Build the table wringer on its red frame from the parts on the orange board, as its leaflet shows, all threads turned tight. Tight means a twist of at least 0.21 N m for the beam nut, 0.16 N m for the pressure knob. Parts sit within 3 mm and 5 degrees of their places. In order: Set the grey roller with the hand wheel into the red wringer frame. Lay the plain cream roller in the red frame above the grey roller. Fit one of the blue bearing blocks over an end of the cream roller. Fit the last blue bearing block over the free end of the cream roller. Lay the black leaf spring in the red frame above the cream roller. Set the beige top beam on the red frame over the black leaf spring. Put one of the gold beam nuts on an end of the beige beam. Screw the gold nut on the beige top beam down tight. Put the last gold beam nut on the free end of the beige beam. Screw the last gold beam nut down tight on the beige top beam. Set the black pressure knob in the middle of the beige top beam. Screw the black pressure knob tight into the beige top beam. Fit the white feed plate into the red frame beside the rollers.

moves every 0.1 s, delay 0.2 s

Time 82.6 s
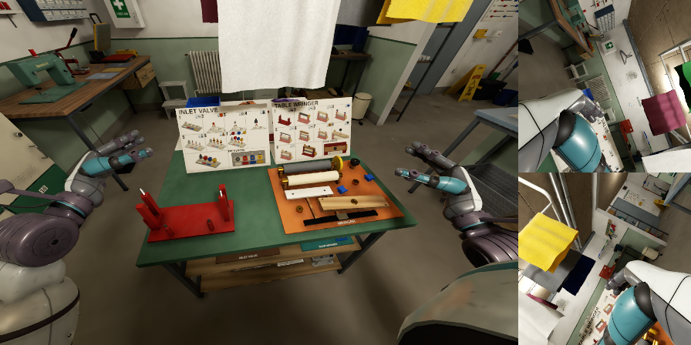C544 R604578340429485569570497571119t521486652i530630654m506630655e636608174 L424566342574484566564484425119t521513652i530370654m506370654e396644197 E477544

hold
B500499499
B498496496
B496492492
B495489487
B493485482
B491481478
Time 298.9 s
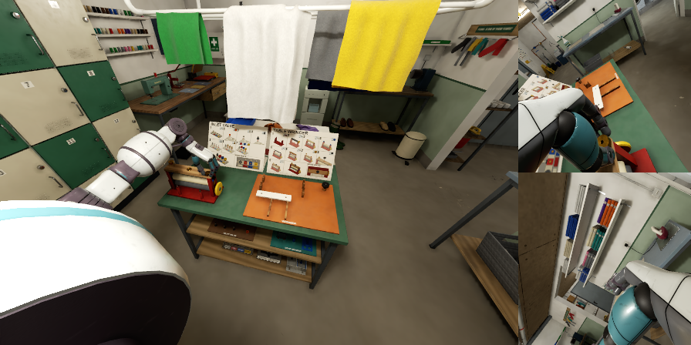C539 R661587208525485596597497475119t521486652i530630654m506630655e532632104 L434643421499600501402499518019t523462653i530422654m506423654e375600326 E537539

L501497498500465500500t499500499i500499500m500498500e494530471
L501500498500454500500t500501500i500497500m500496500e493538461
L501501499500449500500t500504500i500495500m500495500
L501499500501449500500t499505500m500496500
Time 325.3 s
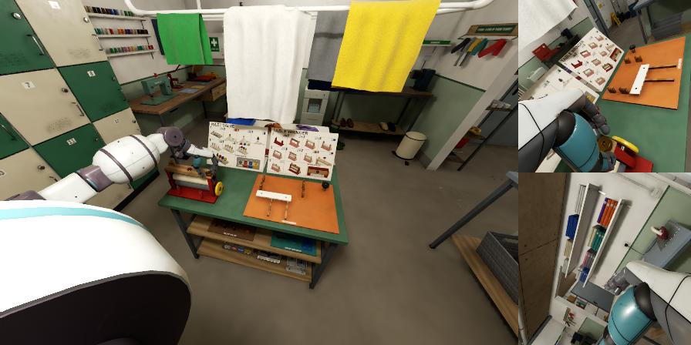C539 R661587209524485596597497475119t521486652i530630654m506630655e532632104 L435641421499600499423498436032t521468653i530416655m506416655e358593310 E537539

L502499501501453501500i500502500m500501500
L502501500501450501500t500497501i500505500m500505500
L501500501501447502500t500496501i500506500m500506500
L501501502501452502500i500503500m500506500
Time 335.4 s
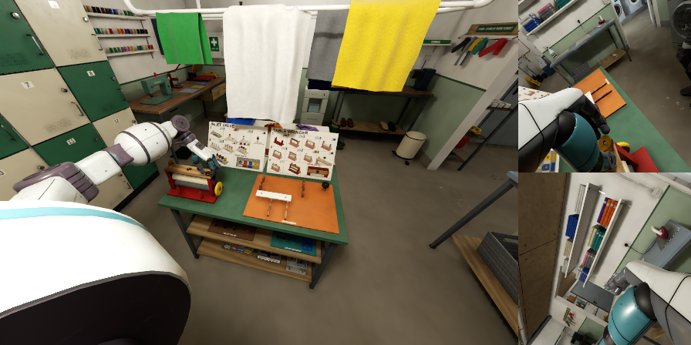C539 R661587208524485596597497475119t521486652i530630654m506630655e532632104 L434642422499600500403499524033t522469653i530416655m506415655e369583330 E537539

L499500501500463500500e493535466
L499502500500458500500
L500499500501455500500
L501499499501455500500
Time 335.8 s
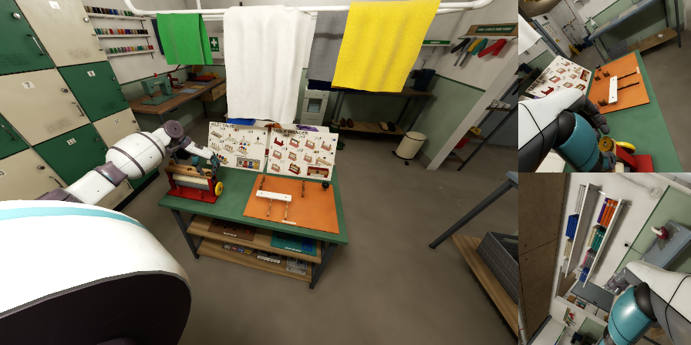C539 R661587208524485596597497475119t521486652i530630654m506630655e532632104 L435642422500600499403499476033t522468653i530416655m506416655e366597318 E537539

L501499499501456500500e497518477
L501501500501457500500
L502501500501457500500
L502501500501456500500
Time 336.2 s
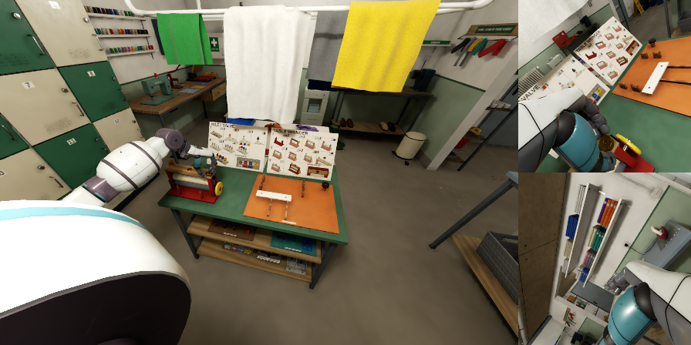C539 R661587209525485596597497475119t521486652i530630654m506630655e532632105 L434641422500600499437499423033t522468653i530416655m506416655e362603307 E537539

L502502500501453501500
L502502500501453501500t500498500i500503500m500503500
L502501500501460501500t499500500i500501500m500501500
L501502500500471501500t500492499i500505499m500503499
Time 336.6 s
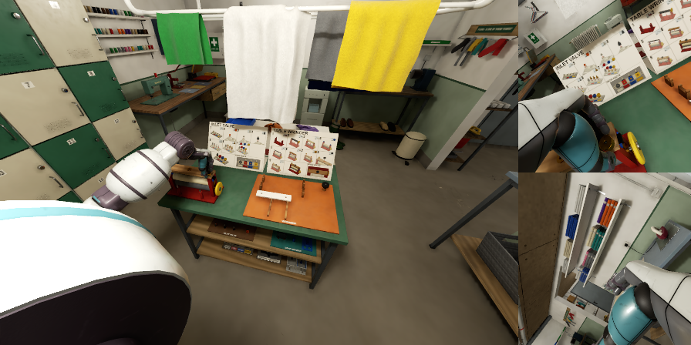C539 R661587209525485596597497475119t521486652i530630654m506630655e532633105 L435642422501600500504500400033t522468653i530416655m506416655e369614306 E537539

L501502500500485502500t500499500i500502500m500502500
L501501500t500496500i500505500m500505500
Lt500498500i500499500
Lt500497500m500505500
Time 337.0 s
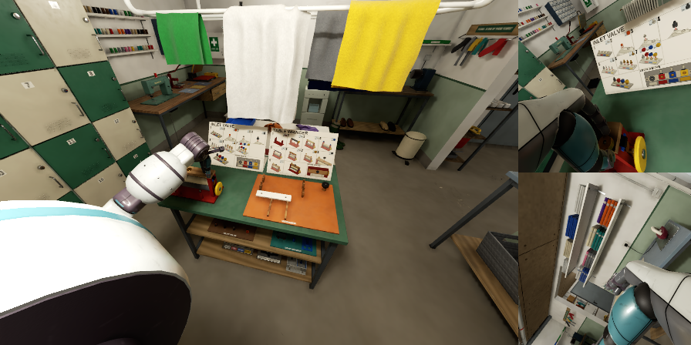C539 R661587208525485596597497475119t521486652i530630654m506630655e532633104 L435642422501600501538500407025t522464653i530419654m506419654e374617309 E537539

Lt500500501m500505500
Lt500502500m500505500
Lt500491498i500506499m500502499
Lt501484495i500511497m500504497
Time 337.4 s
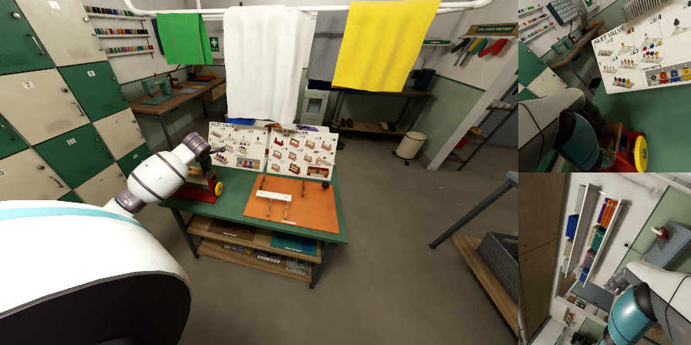C539 R661587209525485596597497475119t521486652i530630654m506630655e532632104 L435642422500600501538501408023t522463653i530418654m506423655e375617310 E537539

Lt501482495i500511497m500504497
L500500500500505500500t502481494i500512496m500506497
L500500500499521500500t502479493i499514496
L500500500499536500500t503478493i499514496m501506498
L499499500500542499500t502479493
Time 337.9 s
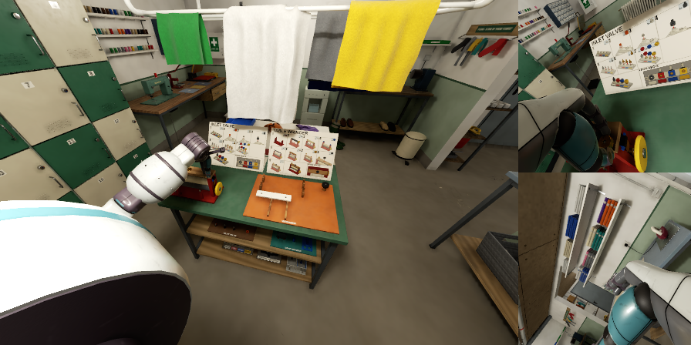C539 R661587208525485596597497475119t521486652i530630654m506630655e532632104 L435642422500600500533500405018t521460652i530420654m505425654e374617309 E537539

L499499500501538499500t502476492i499517495m501507497
L500499501501523499500t501473489i500520493m501508496
Lt500472489i500521493m501508496
Lt499473489i500520493m501507497
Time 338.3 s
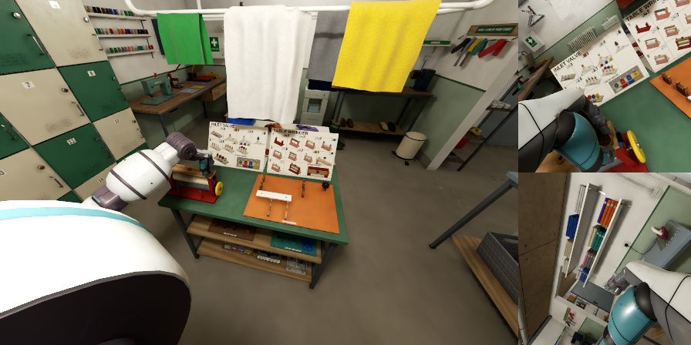C539 R661587208524485596597497475119t521486652i530630654m506630655e532632104 L435642422499600500478500403016t525460652i530420654m506426653e365609304 E537539

Lt499471489i499520493
L501499500500506500500
L501499500500522500500m501508497
L501499500500535500500
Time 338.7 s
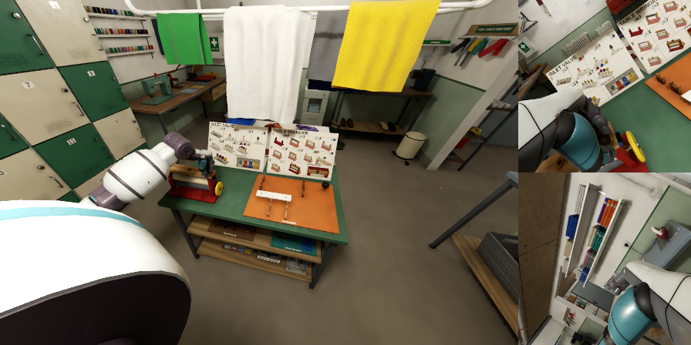C539 R661587208524485596597497475119t521486652i530630654m506630655e532632104 L435642422500600501474500403016t525459652i531420654m506426653e364609304 E537539

L501499500500529499500
hold
Lt497471488
hold
